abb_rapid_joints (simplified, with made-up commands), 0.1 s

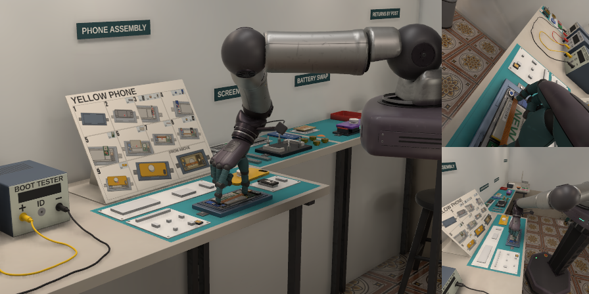R joints -19 90 -61 99 115 93 -149, 476 -83 28, 1 0 -100, 45 89 0, 56, tips 15 -2 124, 14 96 125, 6 44 74, -9 40 66, -21 39 59. Torso joints 828. Camera 58 1382 525, 28 -93 -24, -96 -29 0
MoveAbsJ [-18.7,89.7,-61.2,99.0,115.3,92.7,-149.5], v10, fine, tool0;
g_MoveTo 56.3;
Set_thumb [15.0,-1.7,123.9];
Set_index [14.3,95.5,125.1];
Set_middle [6.3,43.5,74.2];
Set_ring [-9.5,39.8,66.1];
Set_little [-20.9,39.3,59.4];
Set_torso [827.5];

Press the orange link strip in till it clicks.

MoveAbsJ [-19.2,89.1,-62.2,99.8,114.5,93.5,-148.9], v40, fine, tool0;
g_MoveTo 54.7;
Set_thumb [15.0,-0.7,124.9];
Set_index [16.3,94.5,126.1];
Set_middle [6.3,43.5,74.3];
Set_little [-20.9,39.5,59.6];
Set_torso [826.3];
